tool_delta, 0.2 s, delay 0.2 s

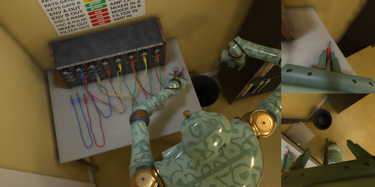R 403 1302 653, 1 100 0, 97 -1 -24, 110. L 155 1411 657, 31 65 70, 92 -2 -39, 12. Base. Camera 2227, -5 93 36, 100 6 0

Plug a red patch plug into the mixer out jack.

R501500500 L496502479500499500488 B500500500
